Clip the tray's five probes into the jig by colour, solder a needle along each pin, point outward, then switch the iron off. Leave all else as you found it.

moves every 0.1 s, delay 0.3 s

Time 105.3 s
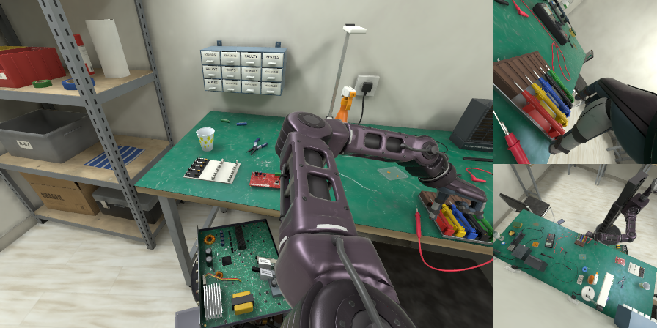C535 R621597341519595474596476483057t514491604i513587604m505536561r492534555l482533550e523550350 E446536

R490494508t500514497i500483491
R480487513t500516490i500484489
R469479518t500513487i501489488
R461476522499499500500t500510490i501490495
R457477524499496501500t501511495i501490498e467478495
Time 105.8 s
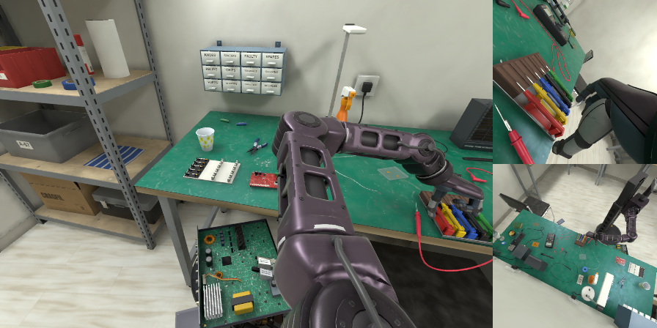C535 R618595343519595474596476483043t513500602i512575600m505536562r492534556l482533550e521550350 E446536

R455482525500493502500t501510498i501488500e465474492
R454488525500490503500t501512500i501488500e462471488
R452494526500486503500t501508500i501495500e461472485
R450498528500483503500i501496500e461471482
R450501527500483504500t500504500e463471479
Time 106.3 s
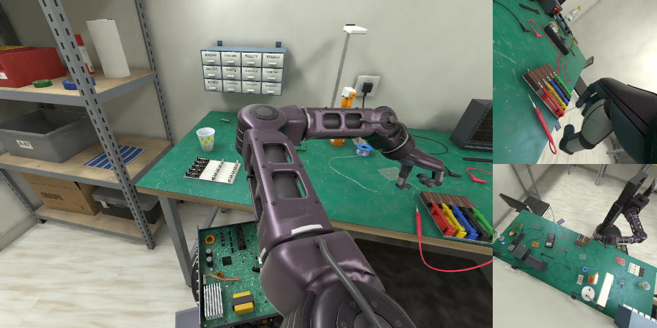C535 R598583352520595475597477490017t514517591i514558592m505536562r492534556l482533550e503546348 E446536

R449501527500482504500t499495499i500496499r500500499e466470477
R449502527500482504500t500497500i500499500r499500500e469470475
R449501528500481504500t500499499i500499499
R449501527500481505500t501504499i501497499m500500499r500500499l500500499
R450501527500482505500t500505500i500501500m500500501r501500500l499500500
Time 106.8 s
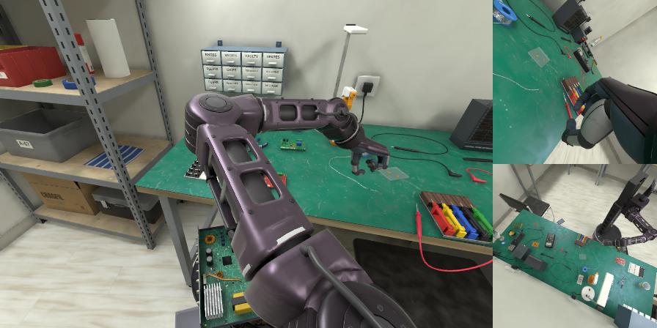C535 R572582365521596481597482519009t514523591i515552592m505536562r492534555l482533550e483539340 E446536

R450501528500482504500t500501500i500499500m500501500l500500499e480474474
R449502528500482504500t500502501i499502501m500500501r500500501l500500501e483474474
R449501527500482504500t500501499i500499499r499500500l501500500e485475475
R449501527500482504500t500503498i500497498m500500498r499500498l500500498e487476476
R449501527500481504500t500501500i500501500m500501500r499500500l501500500
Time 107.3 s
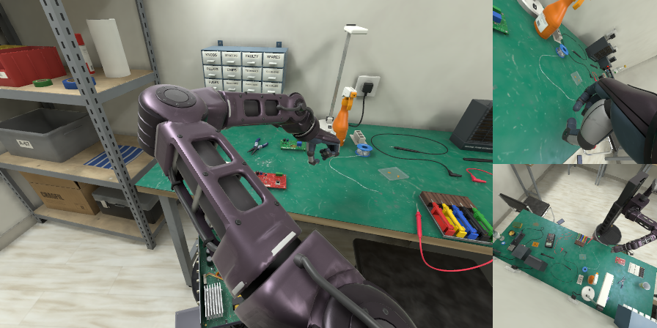C535 R544582379519597488585489552006t514525590i515551591m505537562r492534555l482533550e470531329 E446536

R449502527500481505500t500500501r500500501l500500501
R449502527500482505500m500500501r500500501
R448501528500482504500e496480483
R448501528500482504500
R449501528500481505500
